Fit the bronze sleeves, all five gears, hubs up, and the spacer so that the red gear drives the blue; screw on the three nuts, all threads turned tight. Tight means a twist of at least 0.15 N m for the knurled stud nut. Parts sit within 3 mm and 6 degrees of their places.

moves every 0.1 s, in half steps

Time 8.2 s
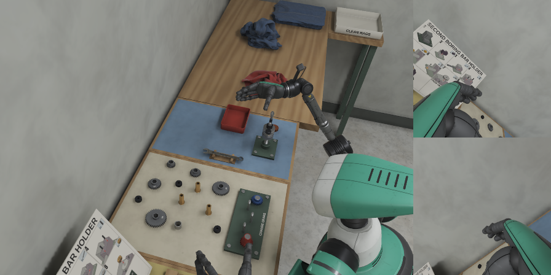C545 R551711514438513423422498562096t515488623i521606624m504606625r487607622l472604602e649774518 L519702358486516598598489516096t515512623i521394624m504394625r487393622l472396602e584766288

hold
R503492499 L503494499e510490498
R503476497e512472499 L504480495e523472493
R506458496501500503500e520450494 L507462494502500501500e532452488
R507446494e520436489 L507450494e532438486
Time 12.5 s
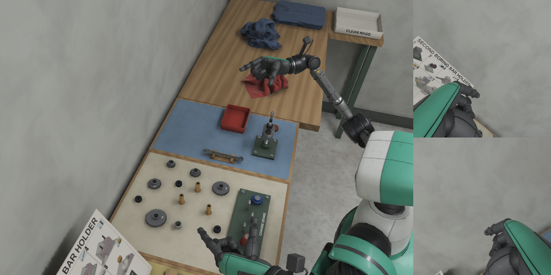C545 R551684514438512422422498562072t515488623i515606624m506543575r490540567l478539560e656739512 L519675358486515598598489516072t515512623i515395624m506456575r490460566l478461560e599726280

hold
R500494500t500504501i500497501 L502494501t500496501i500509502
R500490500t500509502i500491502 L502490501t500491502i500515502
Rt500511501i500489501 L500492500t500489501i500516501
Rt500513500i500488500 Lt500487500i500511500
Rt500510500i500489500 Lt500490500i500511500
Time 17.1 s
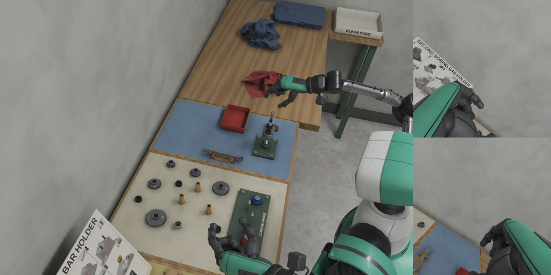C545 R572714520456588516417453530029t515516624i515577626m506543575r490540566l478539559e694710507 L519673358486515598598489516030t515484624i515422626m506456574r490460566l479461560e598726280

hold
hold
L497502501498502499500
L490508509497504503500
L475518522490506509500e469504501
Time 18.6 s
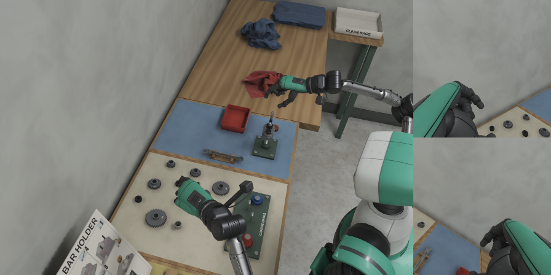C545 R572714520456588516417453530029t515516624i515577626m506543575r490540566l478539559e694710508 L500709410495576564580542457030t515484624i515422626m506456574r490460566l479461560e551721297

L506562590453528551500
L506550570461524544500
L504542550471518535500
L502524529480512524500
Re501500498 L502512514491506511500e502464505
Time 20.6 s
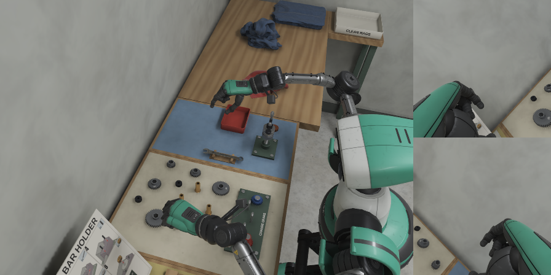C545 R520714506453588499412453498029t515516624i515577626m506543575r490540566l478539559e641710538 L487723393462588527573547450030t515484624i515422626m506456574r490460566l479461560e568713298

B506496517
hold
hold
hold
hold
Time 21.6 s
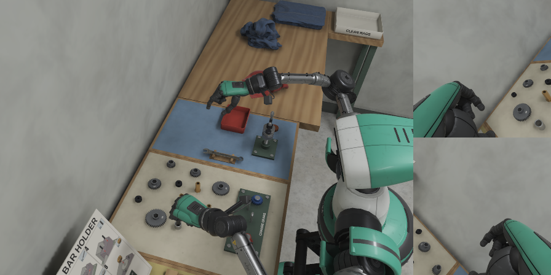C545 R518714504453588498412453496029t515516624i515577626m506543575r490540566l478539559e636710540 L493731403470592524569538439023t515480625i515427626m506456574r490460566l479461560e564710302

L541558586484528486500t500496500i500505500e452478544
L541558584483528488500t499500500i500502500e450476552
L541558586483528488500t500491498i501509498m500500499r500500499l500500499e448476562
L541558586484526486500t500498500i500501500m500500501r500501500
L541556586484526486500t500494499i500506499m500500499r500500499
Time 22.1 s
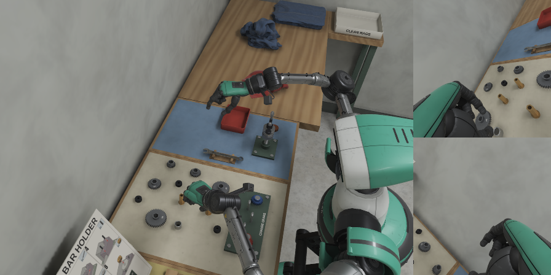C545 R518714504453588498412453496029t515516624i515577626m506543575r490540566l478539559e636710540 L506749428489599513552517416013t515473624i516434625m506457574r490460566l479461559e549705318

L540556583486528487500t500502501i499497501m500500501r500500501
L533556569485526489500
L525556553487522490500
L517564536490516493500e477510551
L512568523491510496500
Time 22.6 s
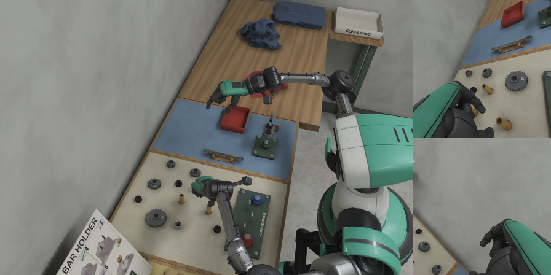C545 R518714505453588498412453496029t515516624i515577626m506543575r490540566l478539559e636710540 L513766443499600501535502406015t515474625i515432626m506457575r490460567l479461559e539706336

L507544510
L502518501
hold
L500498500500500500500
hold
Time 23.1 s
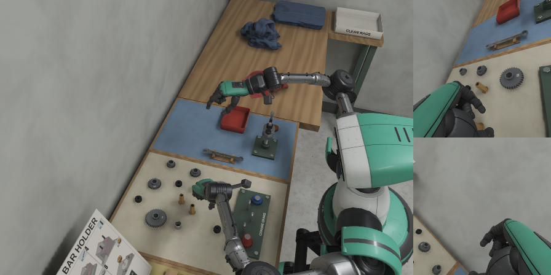C545 R518714504453588498412453496029t515516624i515577626m506543575r490540566l478539559e636709540 L514770444500600500534500406015t515474625i515432626m506457575r490460567l479461559e538708339

L500494500
L491474500
L478456499
L457466498500498500500
L441490500
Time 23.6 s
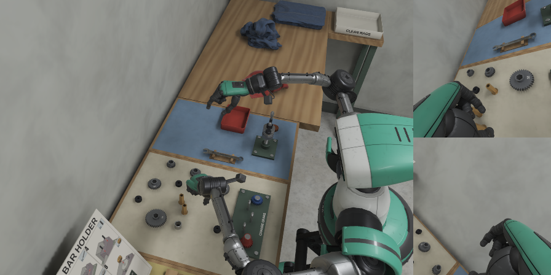C545 R518714504453588498412453496029t515516624i515577626m506543575r490540566l478539559e636709540 L507763444500600500535500406015t515474625i515432626m506457575r490460567l479461559e538707340

L445520500500498500500
L463536499e494512513
L483526499e498504505
Le498500504
L501500498
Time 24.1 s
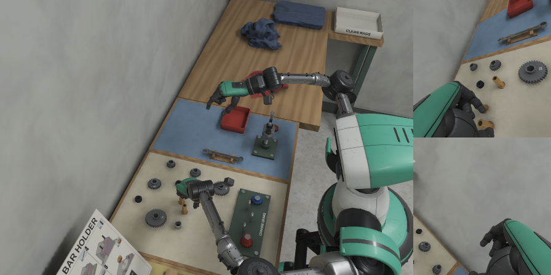C545 R518714504453588498412453496029t515516624i515577626m506543575r490540566l478539559e636710540 L500769444500600500535500406015t515474625i515432626m506457575r490460567l479461559e536710343

hold
hold
L500500500
L497494501500494500500
L491486500500484500500
L491484500500474500500
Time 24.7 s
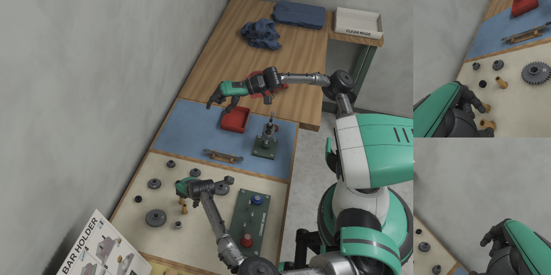C545 R518714504453588498412453496029t515516624i515577626m506543575r490540566l478539559e636710540 L499767444500600500540500408015t515474625i515432626m506457575r490460567l479461559e537708343

L493490501500468500500
L493496501500464500500
L494498499500464500500
L494498499500464500500
L493498501500464500500e501482518
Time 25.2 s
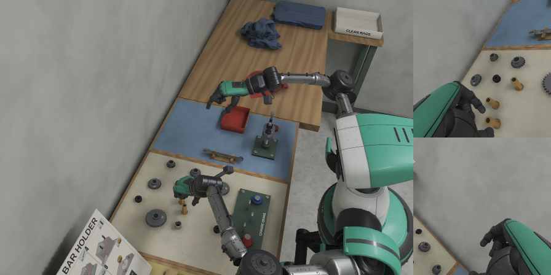C545 R518714504453588498412453496029t515516624i515577626m506543575r490540566l478539559e636710540 L497766444500600500565500424015t515474625i515432626m506457575r490460567l479461559e537704345

L493498501500462500500
L491500500500462500500
L491500500500464500500
L491500500500464500500e500484529
L493502501500464500500
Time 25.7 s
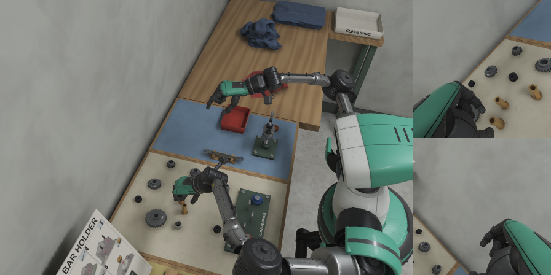C545 R518714504453588498412453496029t515516624i515577626m506543575r490540566l478539559e636709540 L495766444500600500589500454015t515474625i515432626m506457575r490460567l479461559e537700351

L496502500499464502500
L496506500500466500500
L491510500500468500500
L491524500500478500500
L496540500500490500500
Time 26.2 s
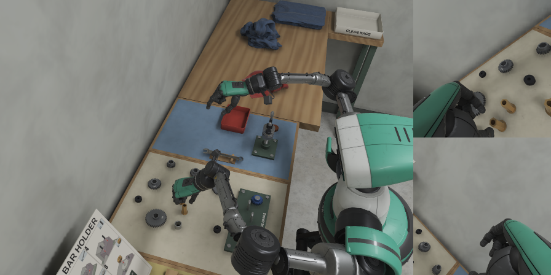C545 R518714505453588498412453496029t515516624i515577626m506543575r490540566l478539559e636709540 L493769444500600500598500481015t515474625i515432626m506457575r490460567l479461559e537700358

L498544499e495514511
L500542500
L500528500
L500512500
hold
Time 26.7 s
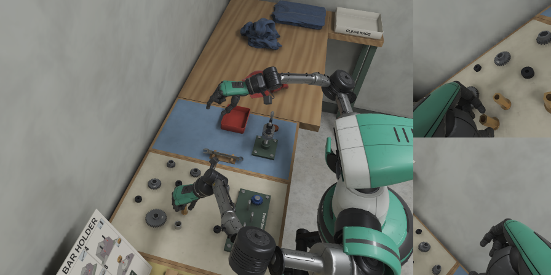C545 R518714505453588498412453496029t515516624i515577626m506543575r490540566l478539559e636710540 L492778444500600500598500482015t515474625i515432626m506457575r490460567l479461559e535704360

hold
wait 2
Rt500506500i500493500 Lt500494500i500506500
hold
Rt500505500i500493499 Lt500494500i501507500
Rt500505500i500496499 Lt500495500i501507500
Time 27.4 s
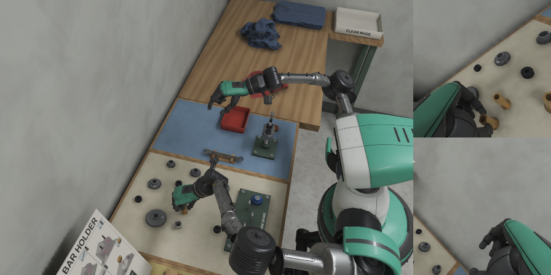C545 R518714504453588498412453496021t515521624i515571626m506543575r490540566l478539559e636710540 L492778444500600500598500482008t515469625i515437626m506457575r490460567l479461559e535704360

Rt500501499i500496499m500500499 Lt500495500i501507500
Rt501506499i501492499m500500498r500501499l500500499 Lt500497499i500504499r500500499
Rt500501500i500501500m500501500r500501500l501500500 Lt500492497i501509496m500500498r500500498l500500499
Rt500506499i500497499m500500499r500500499l501500499 Lt501485495i502514494m500500497r500500497l501500497
R495516487502496496500t500499501i499503501m500500501r500500501l500500501 L501480498t502483494i503516494m500500497r500500497
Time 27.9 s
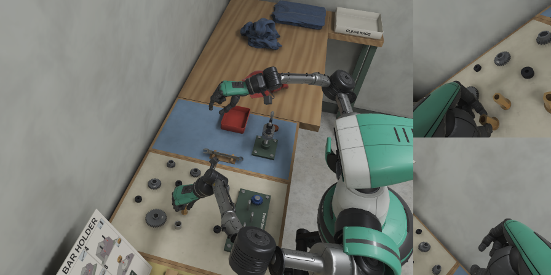C545 R518714504453588498412453496014t515526624i516566625m506543574r490541565l479539559e636710540 L492778444500600500598500482004t515468625i516441626m506456574r490460565l479461558e535704360

R483546464504488486500 L500444500m500500497r500500497l501499497
R473566447504482480500 L504418500m500500497r500500497
R471574443504482480500 L514414498m500500497r500500497l500500498e514460489
R472574444504482480500 L527426494498514499500m500500497r500500497l500500498e514464478
R474574445504480480500 L541448492498538499500e512480453
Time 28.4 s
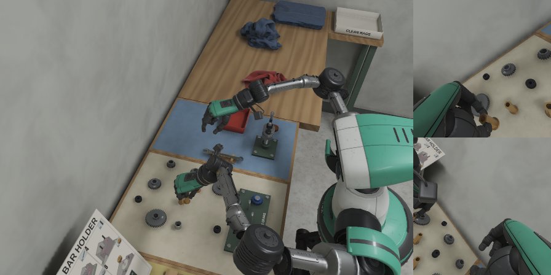C545 R512731492468595496407468482016t515525625i515568626m507543574r490540566l478539560e624707538 L495760444500600500598500478003t515466624i516441626m506456568r490460560l479461554e538696355

R473572442504480480500 L556472488500558500500m500500497r500499497l500499498e511494435
R471572441504482480500 L570486485500568500500e512504429
R472572444505482478500 L579496485500574500500t502485495m500500497e512514429
R474570449505480478500 L583500485501576498500m500500497r500499499l500499499e511522435
R476568455504482480500 L585500485501576498500e512526439
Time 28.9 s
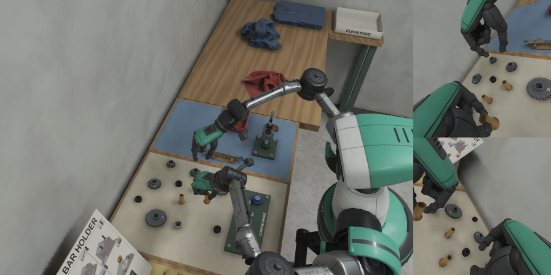C545 R506751477489599497408488463016t515525625i515568626m507543574r490540566l478539560e606704532 L514756440499600500566500425003t515466624i516441626m506456564r490459557l478459552e542697338

R481568463505486485500 L585500485501576498500e510526452
R488568473503490488500 L585500485501578498500m500499499r499499499l500499499
R492568483504492491500e470514484 L586500484500578500500
R495554491e481508489 L581502486498572499500
R499524497501498498500 L573504489499564497500
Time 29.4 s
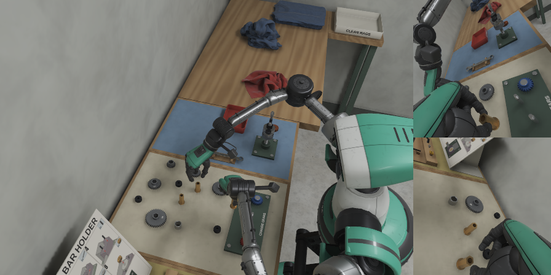C545 R502769470500600500411500455016t515525625i515568626m507543574r490540566l478539560e595708526 L536756436499600500502500400003t515466624i516441626m506455563r490458556l478458551e543704328

R502506501 L569510487499550497500
L569514487501534498500
L557514490499520497500
L528506495
L507500499
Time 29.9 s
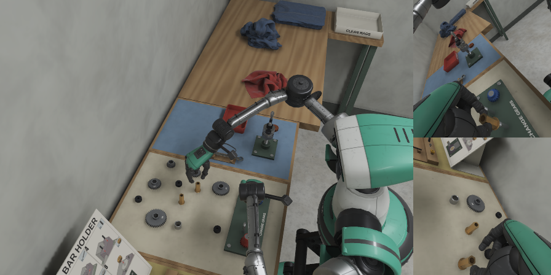C545 R503770470500600500411500454016t515525625i515568626m507543574r490540566l478539560e594708526 L551758433500600500474500403003t515466624i516441626m506455563r490458556l478458551e543708327

L500500500
hold
R502508501 L500506500503500499500
R504526500500502500500 L501516503505500498500
R504538500500504500500 L501524503505500498500e501506498
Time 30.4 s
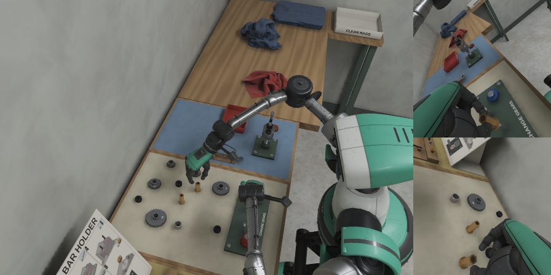C545 R503771470500600500411500454016t515525625i515568626m507543574r490540566l478539560e594709527 L551759433500600501474501403003t515466624i516441626m506455563r490458556l478458551e543710326

R502538501 L501524503e500502500
R500526500 L500522500
R500512500 L501528498
L501534498
L500540500
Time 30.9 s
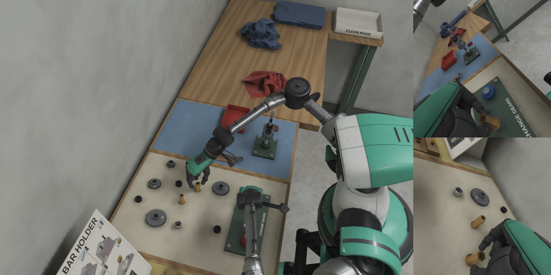C545 R503778470500600500410500456016t515525625i515568626m507543574r490540566l478539560e594711526 L551768434501600503474503403003t515466624i516441626m506455563r490458556l478458551e543712326

L500540500
L500536500
L500524500
hold
Lt503485495r500499500
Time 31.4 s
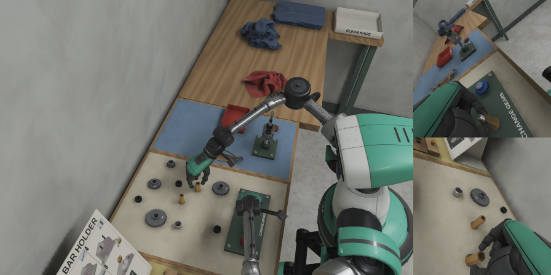C545 R503778470500600500410500456016t515525625i515568626m507543574r490540566l478539560e594711526 L551775434501600503474503403003t516466624i516441626m506455563r490458556l478458551e542715327

hold
L500502500
Rt500507500i500494500 Lt501492498i501508498
Lt499500500i500500501r500501500
Rt500507500i501493500 Lt500501500i500499500
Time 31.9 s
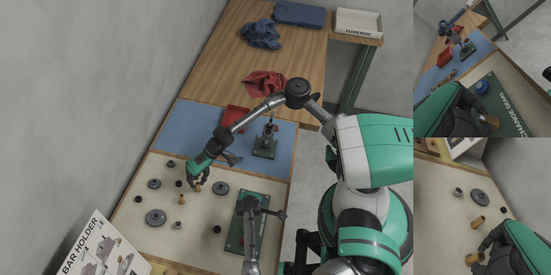C545 R503778470500600500410500456007t515531625i515563626m507543574r490540566l478539560e594711526 L551775434501600503474503403005t516467624i516440627m506455563r490458556l478458551e542715327

Rt500506500i501493500 Lt500502500i500499499
Rt500505500i501494500 Lt500502500i500498499
Rt500504499i500496499 Lt500502500i500497500
Rt500509496i501491496m500500498r500500498l501501498 Lt500506500i499493500m500501504r500500503l500502503
Rt501515494i502485494m500500497r500500497 Lr500501504l500501503
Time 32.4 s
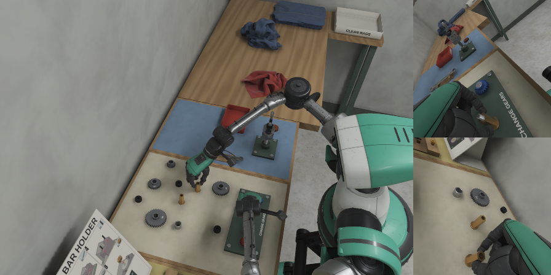C545 R503778470500600500410500456003t515533624i516559626m507543573r490540565l479539559e594711526 L551776434501600503474503403013t516472624i516434626m506456565r490458558l478459552e542715327

Rt502517494i503484494m500500497r500500497l501500497 Lm500501508r500503504l501502505
Rm500500497r500500497l501500497 Lt499501500m500500507r500501506l501501503
R500478500m500500497r500500497 L500478500
R500442500m500500497r500500497l500500498 L498440499l501501503e505476498
R506416496m500500497r500500497l500500498 L482428496500494500500m500500502r500500502e509470489
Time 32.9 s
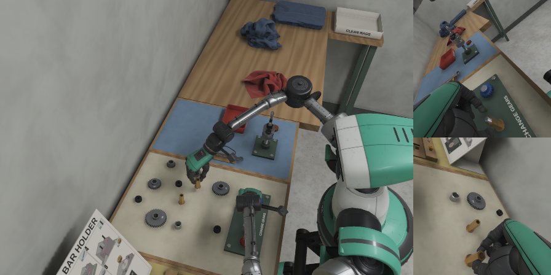C545 R503770470500600500410500456003t515534624i516559626m507544568r490540561l479540555e594709527 L551767434501600503475503403016t515475624i516431626m507456572r490460565l479461557e542713326

R517408492 L458448492500482500500e511480485
R531424483500492500500m500500497r500501497l500501498 L433474488498472499500r500500501l500500502e510488487
R549448474500480500500 L415490484498468499500
R570472466500472500500m500500497l500501498 L407498487499464502500
R587492458501468498500m500501498r499501498 L407502492499464502500
